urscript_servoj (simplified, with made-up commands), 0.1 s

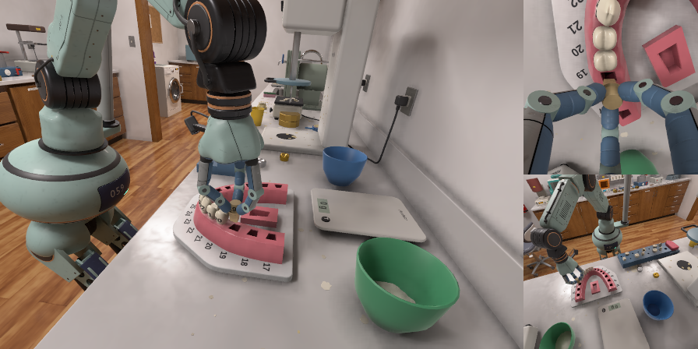R joints 34 32 77 11 63 -66, 485 -302 96, 5 6 -100, 88 47 7, 14, tips 0 -14 145, 14 8 146, -13 7 146. Torso joints 244. Base. Camera 557 -659 326, -8 90 -43, 99 12 7
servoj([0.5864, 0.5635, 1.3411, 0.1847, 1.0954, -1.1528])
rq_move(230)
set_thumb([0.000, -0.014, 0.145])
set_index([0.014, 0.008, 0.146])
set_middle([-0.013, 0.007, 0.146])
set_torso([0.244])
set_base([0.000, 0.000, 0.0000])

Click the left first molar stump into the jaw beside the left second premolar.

servoj([0.5852, 0.5705, 1.3524, 0.1866, 1.0766, -1.1550])
rq_move(254)
set_thumb([0.000, 0.000, 0.139])
set_index([-0.005, -0.001, 0.135])
set_middle([0.007, -0.004, 0.134])
